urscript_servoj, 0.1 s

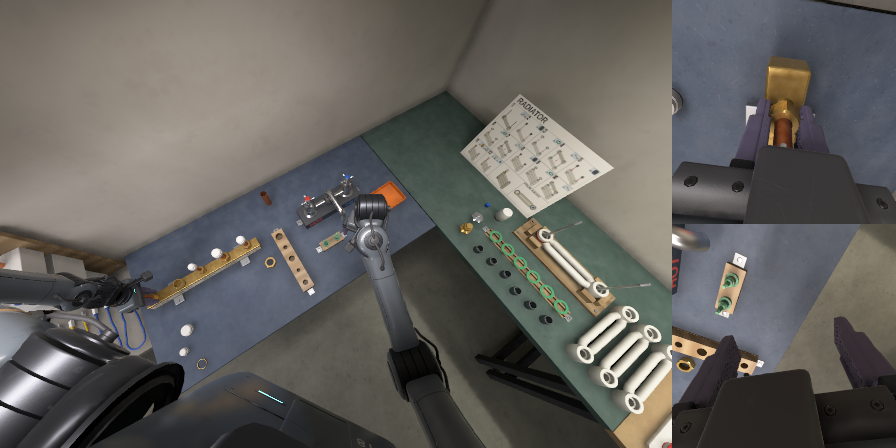R joints 19 -9 -37 84 17 -106 22, 462 33 232, 0 0 -100, 0 -100 0, 94. L joints -19 88 -75 83 4 6 -128, 18 653 77, 1 0 -100, 62 78 0, 27. Torso joints 638. Base. Head 22 69. Camera 212 21 945, 34 14 -93, 37 -93 0
servoj([0.3374, -0.1646, -0.6529, 1.4657, 0.2958, -1.8428, 0.3814]) # right
rq_move(0) # right
servoj([-0.3246, 1.5446, -1.3112, 1.4408, 0.0705, 0.1040, -2.2403]) # left
rq_move(181) # left
set_torso([0.638])
set_base([0.000, 0.000, 0.0000])
set_head([0.3824, 1.1992])

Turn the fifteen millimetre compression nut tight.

servoj([0.3365, -0.1639, -0.6532, 1.4669, 0.2958, -1.8433, 0.3814]) # right
servoj([-0.3233, 1.5455, -1.3137, 1.4478, 0.0691, 0.0906, -2.4151]) # left
rq_move(254) # left
set_base([0.000, 0.000, -0.0002])
set_head([0.3845, 1.1991])
